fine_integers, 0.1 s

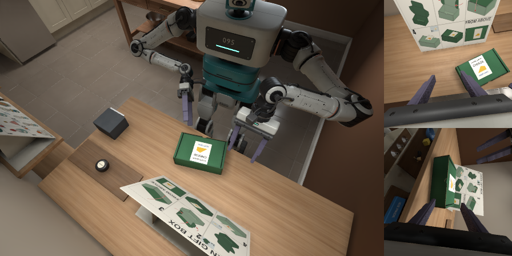R 388 -67 103, 81 47 -34, 38 2 93, 80. L 478 214 197, 37 -3 -93, -9 -100 0, 80. Base. Camera 824 215 850, -46 -28 -84, -47 88 -3
38763,-6662,10268,12802,18352,14165,8014,47792,21369,19660,30631,-1299,5956,8003,0,0,0

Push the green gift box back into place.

39856,-7609,9653,13452,19093,13848,8014,47584,21202,18553,30215,-2710,6086,8003,-2,6,0
